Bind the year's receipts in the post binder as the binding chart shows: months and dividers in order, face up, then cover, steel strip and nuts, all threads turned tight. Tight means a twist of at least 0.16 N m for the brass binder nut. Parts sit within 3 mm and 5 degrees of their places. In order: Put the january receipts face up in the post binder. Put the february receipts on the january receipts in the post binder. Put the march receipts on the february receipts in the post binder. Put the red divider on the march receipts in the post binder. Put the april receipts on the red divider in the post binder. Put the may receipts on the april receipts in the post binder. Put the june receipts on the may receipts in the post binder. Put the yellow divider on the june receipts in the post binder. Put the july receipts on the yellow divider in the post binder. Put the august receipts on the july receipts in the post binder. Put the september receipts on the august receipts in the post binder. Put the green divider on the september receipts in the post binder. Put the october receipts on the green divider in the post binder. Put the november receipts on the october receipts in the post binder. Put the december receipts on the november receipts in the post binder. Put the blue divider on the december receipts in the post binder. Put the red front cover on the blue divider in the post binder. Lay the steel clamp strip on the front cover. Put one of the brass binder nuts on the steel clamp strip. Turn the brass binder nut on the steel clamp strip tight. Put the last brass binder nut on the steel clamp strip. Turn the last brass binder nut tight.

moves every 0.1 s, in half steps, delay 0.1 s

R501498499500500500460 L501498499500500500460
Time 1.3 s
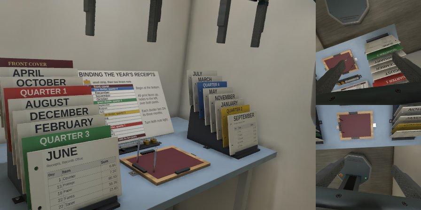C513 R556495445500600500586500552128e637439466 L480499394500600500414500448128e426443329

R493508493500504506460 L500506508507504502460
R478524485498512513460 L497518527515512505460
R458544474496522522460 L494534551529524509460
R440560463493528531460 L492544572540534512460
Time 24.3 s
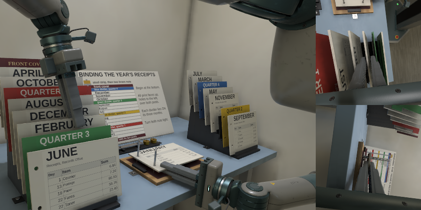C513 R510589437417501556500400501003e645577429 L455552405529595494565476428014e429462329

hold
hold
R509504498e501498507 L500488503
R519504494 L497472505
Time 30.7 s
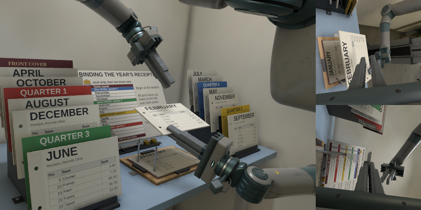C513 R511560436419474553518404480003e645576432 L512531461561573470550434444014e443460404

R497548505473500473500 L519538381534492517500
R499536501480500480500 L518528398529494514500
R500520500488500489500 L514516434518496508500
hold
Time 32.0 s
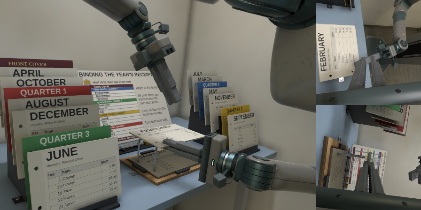C513 R510570437417500555500400500003e647577427 L515539438553585493561456434014e432455378

hold
hold
R503500500
R504504502500500500500 L503498503
R504508502 L510490526504498499500
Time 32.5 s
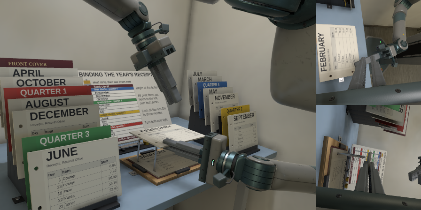C513 R510570437417500555500400500003e647577427 L515539438553585493561456434014e432455378

R506508500 L518482553509498498500
R504510499 L528470588513496496500e518494551
R503514500 L532464611516494494500e525494564
R503518500 L537460625519492494500e529494568
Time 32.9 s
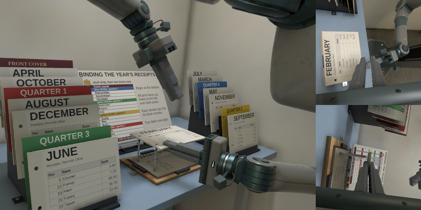C513 R511572437417500555500400500003e647577427 L517536446554584497561458433014e434455382

R501518499 L538458630520492493500e532500571
R501512499 L538460632520494493500e533502570
L538460632520494493500
L538462632520494493500
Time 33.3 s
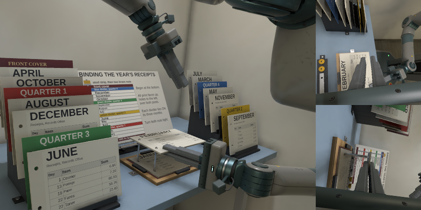C513 R511575438417500555500400500003e647577427 L523530468557582507562463431014e439454394

L539462634519492494500
L539466634519492494500
L538468632519492494500
L537470634519494494500
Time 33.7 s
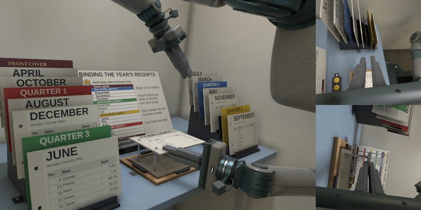C513 R511575438417500555500400501003e647577427 L530523493560577519563468429014e448456410

L537472634519494494500
L537476634517494495500
L537478631517492495500e568518573
L532482616516494497500e566518564
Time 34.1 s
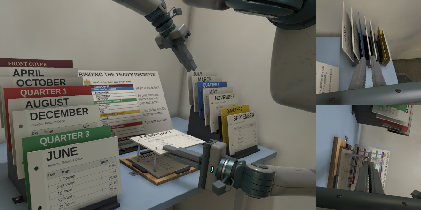C513 R511575438417500555500400501003e647577427 L536519514562574527564472428014e456459420

L526486595513494496500
L517490560
hold
hold
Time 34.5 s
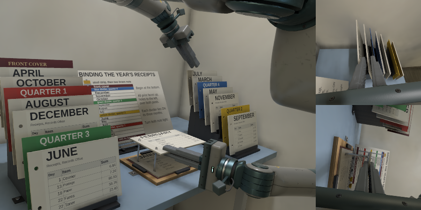C513 R511575438417500555500400501003e647578427 L540517531563570533565475428014e466462430

hold
hold
hold
hold
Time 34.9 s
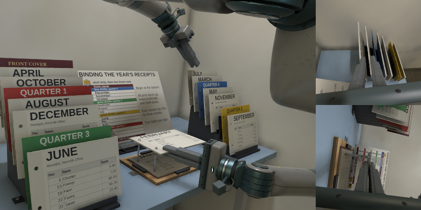C513 R511575438417500555500400501003e647577427 L541516532563570534566476429014e467462430

hold
L500498497
R500496497
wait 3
R501522499 L505512493
R501546499 L506528489
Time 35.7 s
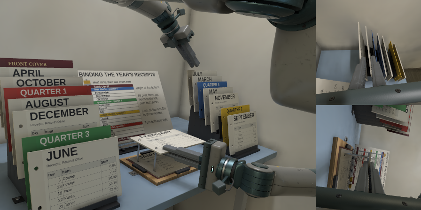C513 R511575438417500555500400501003e647578427 L540516532563570534566476429014e466462430

R501566499 L511544485
R499566499 L512552484
R499546499e493496507 L512554486
L511552488
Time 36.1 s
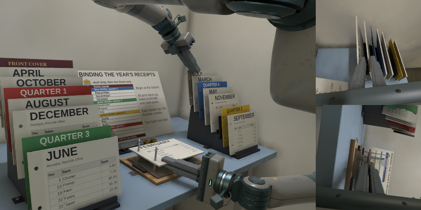C513 R511585438417500555500400500003e647578427 L542524530563570534566476429014e466465430

R501506499 L509542489
L508534490
L505520493
hold
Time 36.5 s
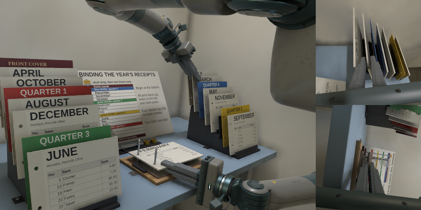C513 R511587438417500555500400501003e646577428 L543532529563570534566476429014e465469430

hold
hold
R501498499501500499510 L500498497500500500486
hold
hold
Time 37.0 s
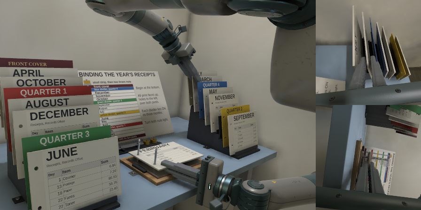C513 R511587438417500555500400500014e647577428 L543532529563570534566476429005e465470430

hold
R501498499 L501494499
R512498495 L499480501
R523498493 L494458505
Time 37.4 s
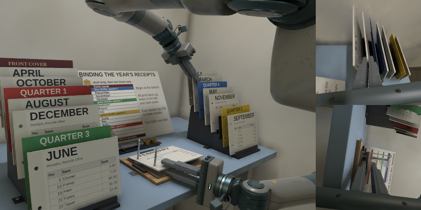C513 R511587438417501555499400500014e647577428 L543532529563570534566476429004e465470430

R533498489 L489426512
R537498488 L482400513
R540498485 L467392502
R539494487503500503500 L450400483
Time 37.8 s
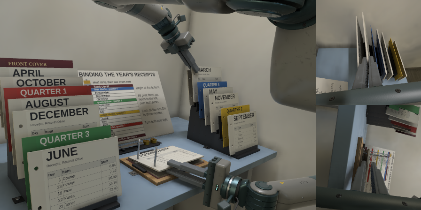C513 R517587436417501555499400500014e652576427 L540518531563570534566476429004e465463429

R526480487507500507500 L429430454
R513460488515500514500 L413462430
R502436487523500522500 L404484414e420490413
R499418487531500529500 L402492408
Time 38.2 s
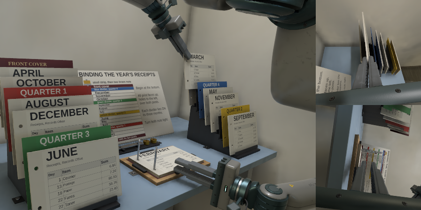C513 R520582434417491555506400493013e654576428 L527509521563570535566476429004e454458418

R501408486535500533500 L403494407
R504404483536500535500 L406494407
R504404483536500535500e462500539 L407494409
R505406482538500533500 L409498407
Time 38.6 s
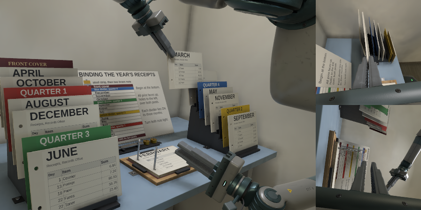C513 R520568432420468551522406476013e651576431 L512508508563570535566476429004e445458406

R505416485532500530500 L422508401493500493500
R505432488527500524500 L439522393485500486500
R503456492518500517500 L465536392476502479500
L487546393470502473500e475542442
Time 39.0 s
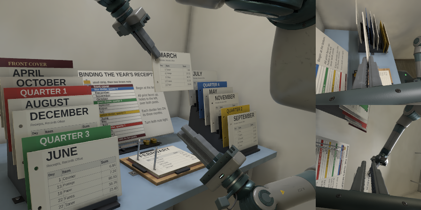C513 R521555430427447543537416459013e645576436 L498511491566568531565470430004e435461389

L501552397468502470500
L507554397466500468500
L507554397466500468500
L506554398466500468500
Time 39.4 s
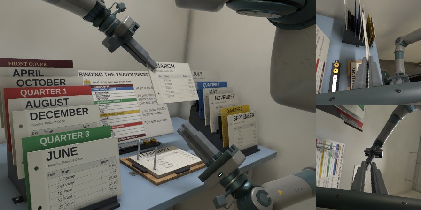C513 R521553429429444542539418457013e644576438 L498520473577561519557446438004e431469378

L503552398466500468500
R501498501 L504550400466500468500
R493490507 L505544412470500473500
R481480512 L505534428476502479500
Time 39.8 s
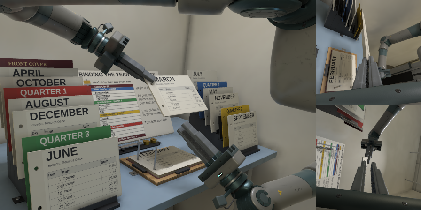C513 R520553430428444542539418457013e644576438 L498529456587548508545426451004e429478369

R472474517 L504520456485502486500
R471472518 L504510478
R474476518 L503502495497500497500
R481480515 L503498497
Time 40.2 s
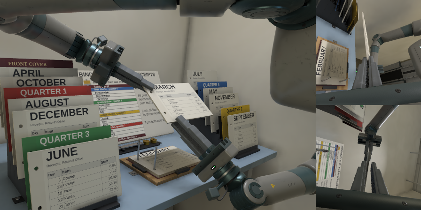C513 R515549432429444542539418457013e641576439 L498533448591542504539418457004e428483364

R488486508
hold
hold
hold
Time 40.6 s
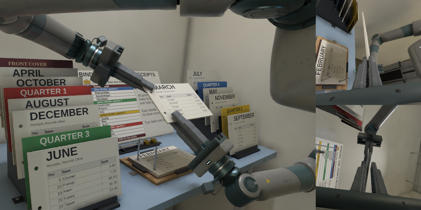C513 R513547434429444542539418457013e639576440 L498533448591541504539418458004e428483364

hold
hold
hold
R506500500 L504498502
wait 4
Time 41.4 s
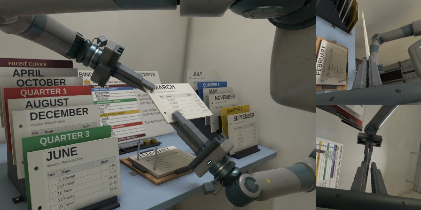C513 R513547434429444542539418457013e639576440 L498533449591541504539418458004e428483364

R501498499500500500486
hold
hold
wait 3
L504498499500500500510
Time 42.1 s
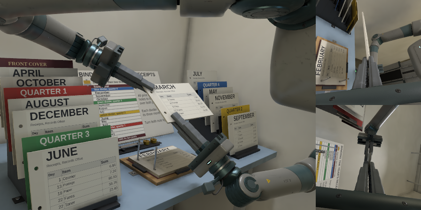C513 R513548434428444542539418458003e639576439 L498533449591541503539418458004e429483364

hold
hold
R503498500
L494488511e501488510
L474468531
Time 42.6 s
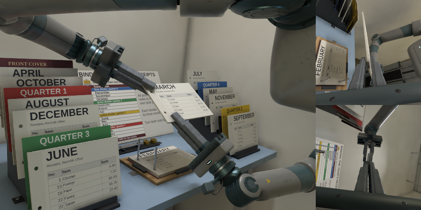C513 R513547434428444542539418458003e639576440 L498533449591541503538418458014e429483365

R501504501497500497500 L464456543500500503500
R500516503489500491500 L464458543501502504500
R497532505481500482500 L482474524504506513500
R495544507473500476500 L506494500507510523500
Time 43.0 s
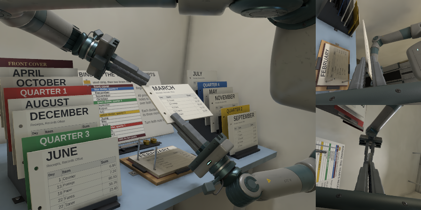C513 R513549434427447543537416460003e639576439 L493527454591542503539418458014e429480369

R495552510468500470500 L529512479508514530500
R494558508466500468500 L546522467509516535500
R494560508465500467500 L553526460509518537500
R494562508465500467500e518504460 L559528458509518537500e501456504
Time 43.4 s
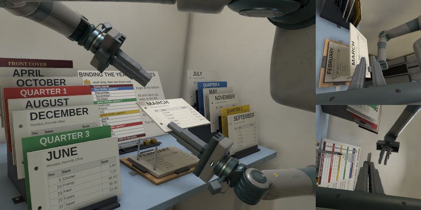C513 R512557436420468551523406475003e645577432 L496528453584555499547427451014e429475371

R495556507468500470500 L563530454509518537500
R498548504472500474500 L566530451509518537500
R500534503480500480500 L568530450509518537500
R501518501 L568530450509518537500
